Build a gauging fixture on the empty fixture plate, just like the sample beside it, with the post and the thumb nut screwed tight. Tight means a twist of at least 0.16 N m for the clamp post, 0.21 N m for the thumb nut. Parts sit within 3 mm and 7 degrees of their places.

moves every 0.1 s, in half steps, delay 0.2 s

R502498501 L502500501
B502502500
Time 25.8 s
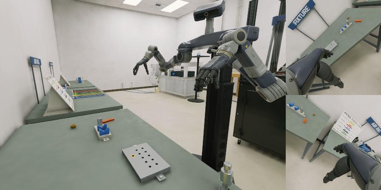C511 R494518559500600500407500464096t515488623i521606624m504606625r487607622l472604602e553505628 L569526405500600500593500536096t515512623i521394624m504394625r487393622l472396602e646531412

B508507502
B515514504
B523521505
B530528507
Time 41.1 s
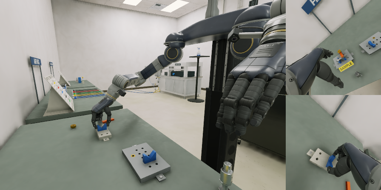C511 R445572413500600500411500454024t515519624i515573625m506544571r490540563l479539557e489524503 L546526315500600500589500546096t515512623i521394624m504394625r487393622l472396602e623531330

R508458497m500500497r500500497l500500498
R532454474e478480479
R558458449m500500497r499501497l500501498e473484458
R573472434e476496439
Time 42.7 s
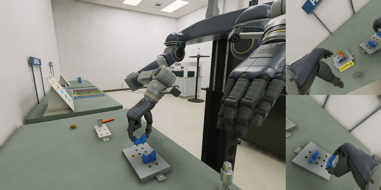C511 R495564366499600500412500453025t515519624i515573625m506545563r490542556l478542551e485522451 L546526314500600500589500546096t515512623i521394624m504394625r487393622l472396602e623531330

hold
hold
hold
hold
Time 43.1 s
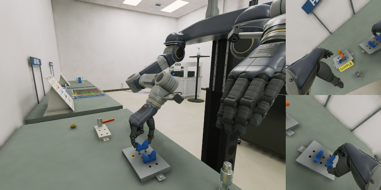C511 R496568365499600500412499453025t515519624i515573625m506545563r490542556l478542551e487524450 L546526315500600500589500546096t515512623i521394624m504394625r487393622l472396602e623530330

R501500503
R501504503498502499500
R501506503
R501508503
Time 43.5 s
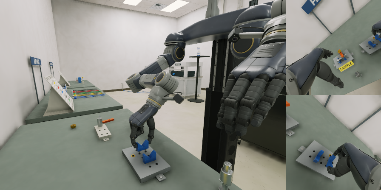C511 R496568365499600500412499453025t515519624i515573625m506545563r490542556l478542551e487524450 L546526314500600500589500546096t515512623i521394624m504394625r487393622l472396602e623530330

R501508503
R501508503
R501510503
R501508503
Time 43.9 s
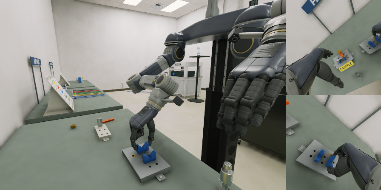C511 R496571365500600499411500454025t515519624i515573625m506545563r490542556l478542551e488525450 L546526314500600500589500546096t515512623i521394624m504394625r487393622l472396602e623530330

R501504503
hold
hold
Ri502489498r500501500
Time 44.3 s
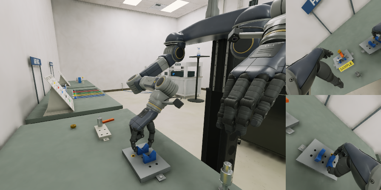C511 R496572365500600499411499454025t515519624i515573625m506545563r490542556l478542551e488526450 L546526315500600500589500546096t515512623i521394624m504394625r487393622l472396602e623530330

Rt500509499i502493500m500499504
Rt500497502i501508502m499498522r500500501l500499501
Rt500482501i505523501m499515549r500497503l501498502
Rt500471499i506527499m500547554r500499505l501499503
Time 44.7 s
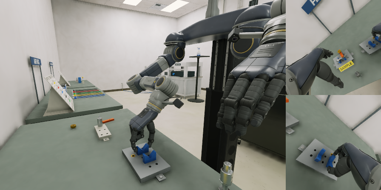C511 R496572365500600499411499454025t515519624i515573626m506544564r490543556l478542551e488526450 L546526315500600500589500546096t515512623i521394624m504394625r487393622l472396602e623530330

Rt501477498i504521497m501562536r500499508l501499504
Rt500485497i504511497m501549513r500499506l500498506
Rr500499505l500499505
Rt500497499r500500502
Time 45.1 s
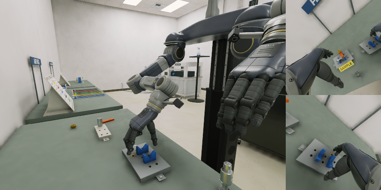C511 R496572365500600499411499454091t515492624i521603625m506594626r490541563l479540555e488526450 L546526315500600500589500546096t515512623i521394624m504394625r487393622l472396602e623530330

hold
R500494504t500504501i500492501m500495500
R500476504t500512501i500484501m500487500
R495460509t500516501i500485501m500487500e487482499
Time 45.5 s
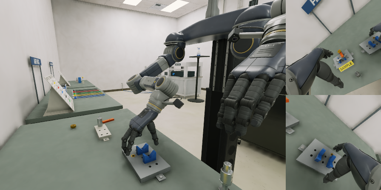C511 R496572365500600499411500454096t515488623i524605624m506606625r490540566l478539559e488526450 L546526314500600500589500546096t515512623i521394624m504394625r487393622l472396602e623530330

R471460532500494500500t500513500i500487500m500487500e474482533
R445466558500488500500t500512500i500487500m500488500e469488576
R430474576500486500500t500513500i500488500m500488500e470492600
R425478583500486500500t500513500i500488500m500488500e478492607
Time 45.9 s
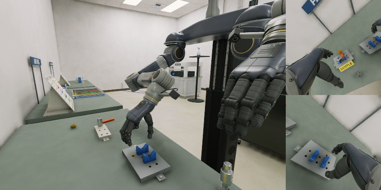C511 R492565369500600499413499451067t515505624i523586625m506589625r490540566l478539559e485524453 L546526314500600500589500546096t515512623i521394624m504394625r487393622l472396602e623530330

R426480581500484500500t500511500i500495500m500488500e488490609
R429482580500484500500t500507500i500495500m500495500e495484607
R428482582500484500500t500502500m500496500
R426482581500484500500t500499500i500499500m501500500
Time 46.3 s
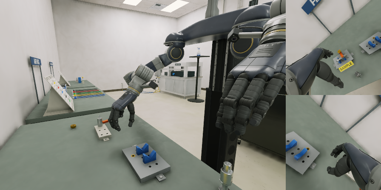C511 R476560387500600499419499441039t515520624i524573625m506574625r490540566l478539559e481522477 L546526315500600500589500546096t515512623i521394624m504394625r487393622l472396602e623530330

R424484580500486500500t500504499i500498499m500497499r500500499e517478590
R424486580500486500500t500502500i500499500m500498500r499500500e518472582
R426488581501484498500t500504500i500498500
R426490581500484500500t500507499i500496500m500497500r500500497l501500498
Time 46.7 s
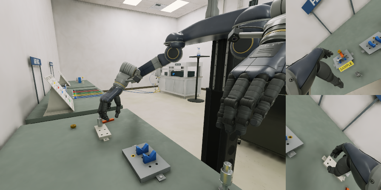C511 R459557405500600499426499432033t515523624i523570625m506572624r490540566l478539559e483518499 L546526315500600500589500546096t515512623i521394624m504394625r487393622l472396602e623530330

R429502578500486500500t500499500i500501500m500500501r501500500l501500500
R437518568502488501500r500500501e521492536
R463536541502492501500e515504517
R490548515e512518502
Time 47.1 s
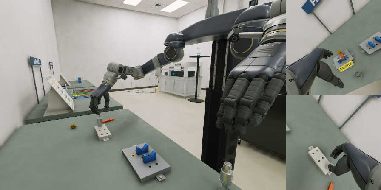C511 R443557422501600499435500424029t515526624i524569625m506570625r490540565l479539558e489514514 L546526315500600500589500546096t515512623i521394624m504394625r487393622l472396602e623531330

R502548501e510524497
R503538499e508520497
R503520499e505510498
hold
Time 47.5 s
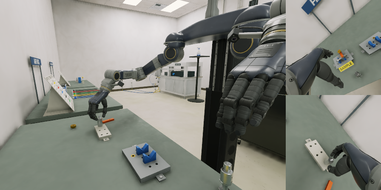C511 R439566425500600500436500423033t515523624i524571625m506571626r490540566l479539559e491516515 L546526315500600500589500546096t515512623i521394624m504394625r487393622l472396602e623531330

hold
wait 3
R502500501
hold
hold
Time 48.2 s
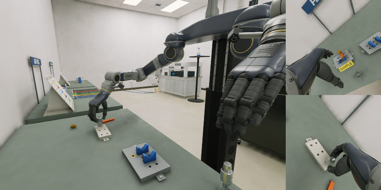C511 R440568425500600500436500423033t515523624i524571625m506571626r490540566l479539559e492517515 L546526315500600500589500546096t515512623i521394624m504394625r487393622l472396602e623530330

R502498501
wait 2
R503496499
R503494497499502502500t500504500i500497500m500495499
R503496497t500505500i500496500m500494499
Ri500496500m500494500
Rt500504500i500496500m500495500
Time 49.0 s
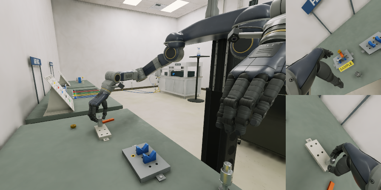C511 R440567424500600500436500423029t515525624i524569625m506568625r490540566l479539559e492517515 L546526315500600500589500546096t515512623i521394624m504394625r487393622l472396602e623530330

Rt500503500i500496500m500495500
Rt500504500i500496500m500500499
Rt500499500i500496500m500501500
Ri500495500
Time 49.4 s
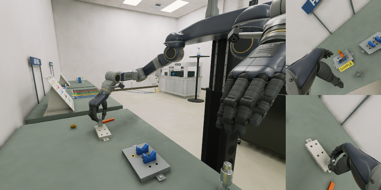C511 R440567424500600500436499423020t515529624i524564625m506563626r490540566l479539559e492518515 L546526315500600500589500546096t515512623i521394624m504394625r487393622l472396602e623530330

Rt500505499i500499499m500496499r500500499
Rt501511497i499497498m500494498r500500497l500500498
Rt500508499i499499499m500496499
R501494503t500507498i499497499r500500497l500500497
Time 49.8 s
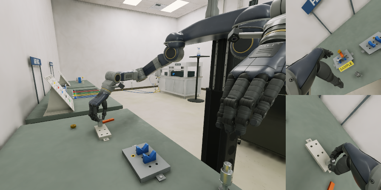C511 R440567424500600500436500423019t515529624i524562625m506563625r490540566l479539559e492518515 L546526315500600500589500546096t515512623i521394624m504394625r487393622l472396602e623530330

R502488501t500508498i499496499m500495498r500500497
R502472501t500509498m500494498l501501498
R507456494r500500497l501501498
R525450469l500501498
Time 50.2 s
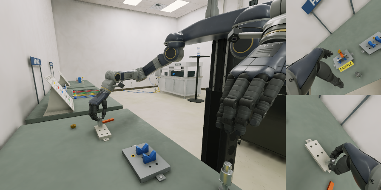C511 R440566424500600500436500423018t515530624i523562625m506563626r490540562l479540556e492517515 L546526315500600500589500546096t515512623i521394624m504394625r487393622l472396602e623530330

R547456443t501510497i500495499m499494497r500501497l500500498e471484470
R558472426t501512497m499493497r500501497l500500498e466490455
R564486417t501513496i499494498l500501498e467500442
R566494416m500493497r500501498e469504435
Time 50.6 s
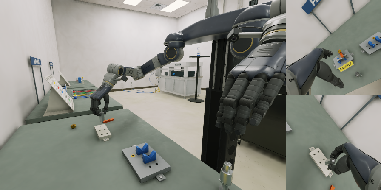C511 R447557416499600500436499423017t515530624i524562625m506563625r490541559l478541553e488514512 L546526315500600500589500546096t515512623i521394624m504394625r487393622l472396602e623530330

R568494417t501514496i499493498m500492497l500501499e472504427
R568496417r500501499e474504422
R566496416e479504415
R566498418e484502408
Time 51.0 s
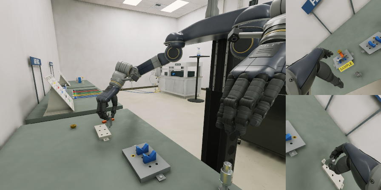C511 R461556396500600500436500423016t515531624i524561625m506563625r490542556l478542551e481514498 L546526315500600500589500546096t515512623i521394624m504394625r487393622l472396602e623530330

R566500418e488498408
R566500418e495500406
R566500418497498501500e504500405
R561512425e511502414
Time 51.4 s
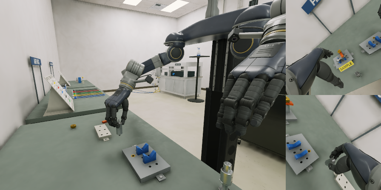C511 R474556380500600500436500423016t515531624i524561625m506562625r490542556l478542551e477515478 L546526315500600500589500546096t515512623i521394624m504394625r487393622l472396602e623530330

R552522438e517506427
R533532464e516514457
R513534488e510514485
R502522501
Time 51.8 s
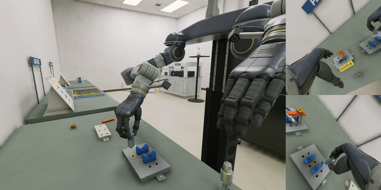C511 R488560362499600500436499423016t515531624i524561625m506562625r490542556l478542551e479515459 L546526314500600500589500546096t515512623i521394624m504394625r487393622l472396602e623530330

hold
hold
R501496503500500500500
hold
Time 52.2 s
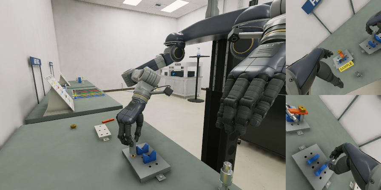C511 R488564361499600499436499423016t515531624i524561625m506562625r490542556l478542551e481517457 L546526315500600500589500546096t515512623i521394624m504394625r487393622l472396602e623530330

R501500503503500499500
R499502502t500514496i499494498r499501500
R500504500
R501506503
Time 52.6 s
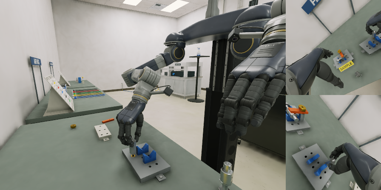C511 R488564361500600501436500423016t515531624i524561625m506562625r490542556l478542551e481517457 L546526314500600500589500546096t515512623i521394624m504394625r487393622l472396602e623530330

R503506503
R501506503500502500500
hold
R501500503500500500500
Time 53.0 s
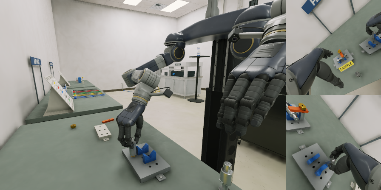C511 R488566361500600501436500423016t515531624i524561625m506562625r489543556l478542551e481518457 L546526314500600500589500546096t515512623i521394624m504394625r487393622l472396602e623530330

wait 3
Rt500511497i499496499m500494498
Rt500504499i500499499m500498499
Rt500499500i500501500m500501500
Rt500498500i500502500m500502500
Rt500497500i500503500m500503500
R506500502t500496500i500504500m500504500
R535500498t500496500i500505500m500505500r500499502l501498502
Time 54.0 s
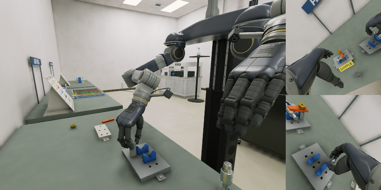C511 R488566361500600501436501423020t515529624i524562625m506564625r489543556l478542551e481518456 L546526314500600500589500546096t515512623i521394624m504394625r487393622l472396602e623530330

R556498498498500499500t500498500r500498506l500499503
R525498514i499503500m501500499r500499504l501498505
R476498534m501496499l500499503e488498536
R447500548r500500502e483494556
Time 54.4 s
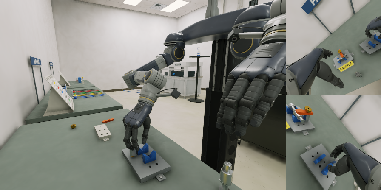C511 R495566360501600500436500423031t515524624i524568625m506572626r490541560l478541554e482519454 L546526314500600500589500546096t515512623i521394624m504394625r487393622l472396602e623530330

R438502551m498491498l500500502
R446502512m498489497r500500502
R464500460i499491499m499497499r500500502
R498498450i500498500m500501500r500500502l501500502
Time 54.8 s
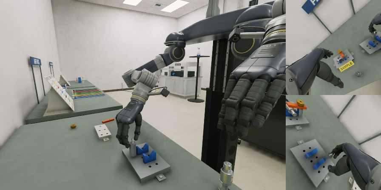C511 R485566367501600500436500423032t515524624i524573625m507569625r490541563l478539557e480519463 L546526314500600500589500546096t515512623i521394624m504394625r487393622l472396602e623530330

R530498462m500502501r500500502
R540498468499500502500e509494461
R546498470t508503500r500499501
R555498497t512509500
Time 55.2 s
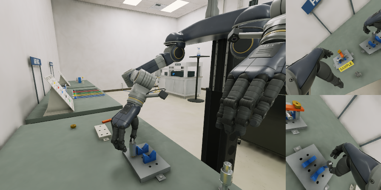C511 R485566358500600501436501423035t506519624i524569625m506569625r490541565l479539559e481518456 L546526315500600500589500546096t515512623i521394624m504394625r487393622l472396602e622530330

R552500533t507508499
R514500548t501502500e492508538
R469498548t498499500
R445498549
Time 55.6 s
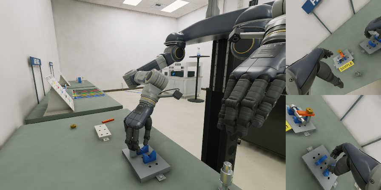C511 R496566359500600500436500423028t517526624i524569625m506569625r490540566l479539559e483519453 L546526314500600500589500546096t515512623i521394624m504394625r487393622l472396602e623531330

R436502550m498492498
R446504512m498489497
R464500460i498491499m500497499e498482461
R497496447i500498500m500501500e502480445
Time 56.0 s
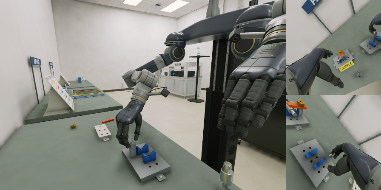C511 R485567367500600500436500423032t515524624i524572626m506570625r490540566l479539559e480519464 L546526314500600500589500546096t515512623i521394624m504394625r487393622l472396602e623530330

R530498462
R540498468i500501500
R546498470t507503500
R555498497t512509500
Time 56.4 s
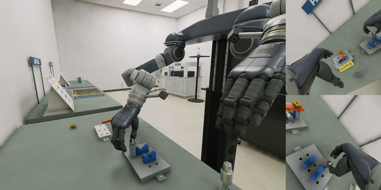C511 R485566358500600501436501423035t506519624i524568625m506569625r490540566l479539559e481517456 L546526315500600500589500546096t515512623i521394624m504394625r487393622l472396602e622530330

R554500533t507508499e501512513
R514500548t501502500e492508538
R467500547t498500500e487502551
R445500549e485500556
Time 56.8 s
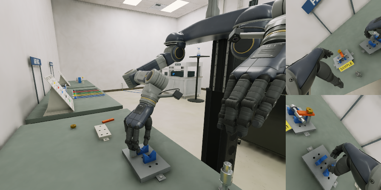C511 R496566359500600500436500423029t517525624i524569625m506569625r490540566l479539559e483518453 L546526314500600500589500546096t515512623i521394624m504394625r487393622l472396602e623531330

R438502551m498492498e486498553
R447502510m498490498e495492509
R464500460i498491499m500497500e502486462
R498498450i500498500m500500501e507490449
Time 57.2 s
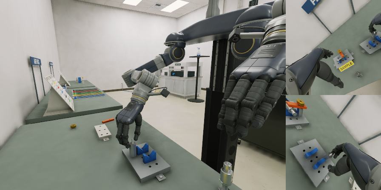C511 R485567367500600500436500423031t515525624i524573626m507570625r490540566l479539559e480519464 L546526314500600500589500546096t515512623i521394624m504394625r487393622l472396602e623530329

R530498462e510496457
R540498468i500501500m500501500e511498459
R544498470t507502501e513500460
R555498497t512508501e508508484
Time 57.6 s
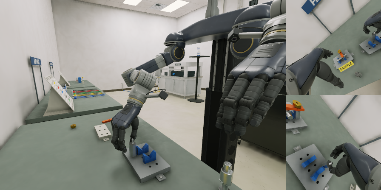C511 R485567358500600501436501423034t506520624i524569625m506569626r490540566l479539559e481517456 L546526315500600500589500546096t515512623i521394624m504394625r487393622l472396602e622530330

R554500532t507508500e501512513
R514500548t501502500
R467498547
R445500549t498499500
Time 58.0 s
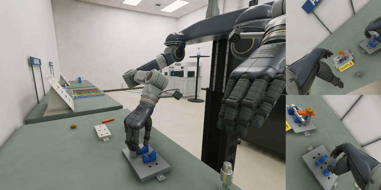C511 R496567359500600500436500423029t517525625i524569625m506569625r490540566l479539559e482518452 L546526314500600500589500546096t515512623i521394624m504394625r487393622l472396602e623531330

R439502552m498492498
R462502522i498494499m498490497
R485500483i498491499m499498500e498488478
R497498475i500498500
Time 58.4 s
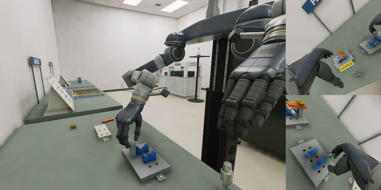C511 R486567367500600500436500423032t515524625i524573626m507570625r490540566l479539559e480519464 L546526314500600500589500546096t515512623i521394624m504394625r487393622l472396602e623530330

hold
Rm501501500
hold
hold
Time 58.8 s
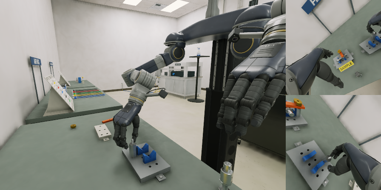C511 R485567364500600500436500423030t515524625i524569625m506569626r490540566l479539559e480518461 L546526314500600500589500546096t515512623i521394624m504394625r487393622l472396602e623530330

hold
R500500504
hold
hold
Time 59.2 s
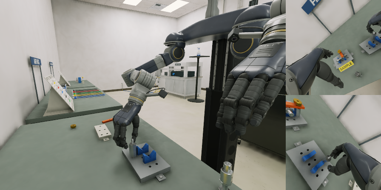C511 R485567364500600500436500423030t515524625i524569625m507570625r490540566l479539559e480518461 L546526315500600500589500546096t515512623i521394624m504394625r487393622l472396602e623530330

hold
R488498491
R480496479
R501496475
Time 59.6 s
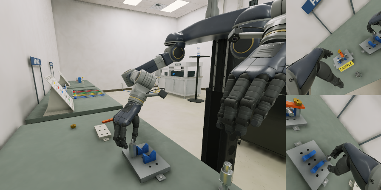C511 R484567364500600500436500423030t515524625i524569625m507570625r490540566l479539559e480518461 L546526315500600500589500546096t515512623i521394624m504394625r487393622l472396602e623530330

R529498475
R539500470
R546498469t507502500e511496461
R557498496t511508500e506502483
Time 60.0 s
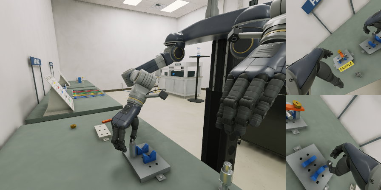C511 R484567359500600501436501423032t509522624i524569625m507570625r490540566l479539559e481517456 L546526315500600500589500546096t515512623i521394624m504394625r487393622l472396602e623530330

R554500532t507508499e501512513
R514500548t501502500e494512538
R467498547t499500500e487504551
R445500549t498499500e485498556
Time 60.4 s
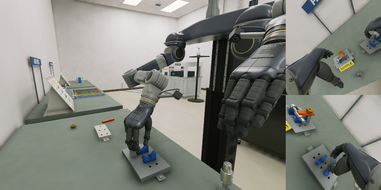C511 R496567359500600500436500423029t517525624i524569625m507570625r490540566l479539559e482518453 L547526314500600500589500546096t515512623i521394624m504394625r487393622l472396602e623531330

R438502551m497491498
R446504512m497489497
R464500460i498490498m499497499
R499498448i499498499m500501500
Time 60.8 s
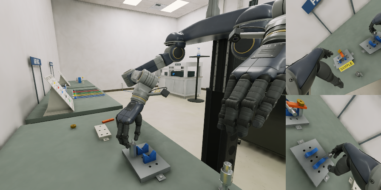C511 R485567367500600500436500423032t515524624i525573626m507570625r490540566l479539559e480518464 L546526314500600500589500546096t515512623i521394624m504394625r487393622l472396602e623530330

R530498462e508492458
R538498468i500501501e508494462
R544498470t507503500e512498462
R554498499t511509500e509508486
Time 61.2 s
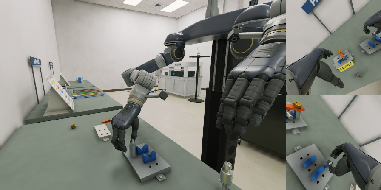C511 R485567358500600501436501423034t507519624i523568625m506569625r490540566l479539559e481517456 L546526315500600500589500546096t515512623i521394624m504394625r487393622l472396602e622530330

R552500533e502514516
R514500548t500502500e492510538
R469498548t498500500e487504551
R444500551t498499500e487502557
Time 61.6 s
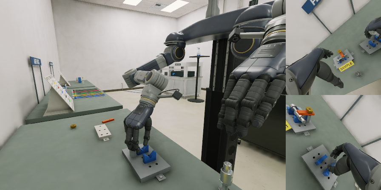C511 R495567358500600500436500423029t517525624i523569626m506569625r490540566l479539559e482518453 L546526314500600500589500546096t515512623i521394624m504394625r487393622l472396602e623530330

R436504550m498491498e487498555
R447504510m498489498e492490510
R463498462i498491498m499497500e500484461
R498496450i500498499m500500501e507490449
